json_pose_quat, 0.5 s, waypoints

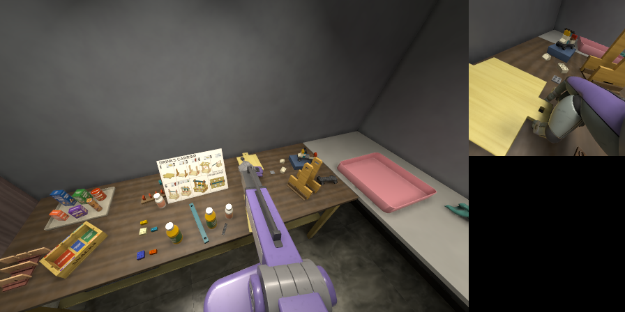R 708 -236 29, 34 -2 -94, -5 -100 1, 20, tips 20 18 122, 18 73 123, 7 33 70, -8 28 65, -17 31 57. Base. Camera 36 144 897, 70 -23 -67, -31 -95 0
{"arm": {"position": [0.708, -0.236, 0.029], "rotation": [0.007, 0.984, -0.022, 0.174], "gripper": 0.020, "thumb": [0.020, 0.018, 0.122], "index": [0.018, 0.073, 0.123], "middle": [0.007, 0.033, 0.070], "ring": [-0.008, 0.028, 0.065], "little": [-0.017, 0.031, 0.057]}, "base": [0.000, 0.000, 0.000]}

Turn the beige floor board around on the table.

{"arm": {"position": [0.717, -0.237, 0.029], "rotation": [0.006, 0.984, -0.023, 0.174], "gripper": 0.005, "thumb": [0.023, 0.051, 0.110], "index": [0.020, 0.038, 0.112], "ring": [-0.008, 0.029, 0.064], "little": [-0.016, 0.031, 0.058]}, "base": [0.000, 0.001, 0.000]}
